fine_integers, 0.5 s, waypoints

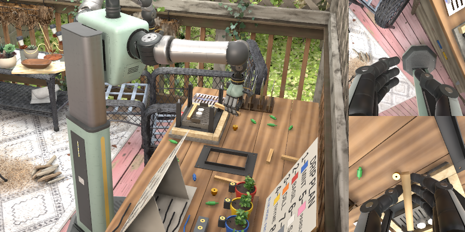R 457 -389 129, 0 0 -100, -100 -5 0, 11, tips 0 -15 144, 23 14 146, 0 14 147, -23 14 146. L 401 177 253, 0 0 -100, -13 -99 0, 28, tips 0 24 145, 23 -22 147, 0 -22 147, -23 -22 147. Base. Camera -1057 -1582 1113, 60 64 -47, 73 -68 2
45749,-38890,12882,22760,-21605,1,1131,0,-1513,14424,2303,1416,14629,0,1387,14662,-2303,1410,14608,40067,17692,25274,-31332,2065,40,2785,0,2376,14512,2303,-2198,14680,0,-2179,14690,-2303,-2182,14661,0,0,0

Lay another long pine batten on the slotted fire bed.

45513,-33966,13204,28591,-13079,-95,0,0,-533,14030,2303,870,14419,0,695,14395,-2303,850,14398,40071,17737,25263,-31350,2065,35,2822,0,2412,14547,2303,-2211,14688,0,-2186,14697,-2303,-2155,14697,3,-1,2
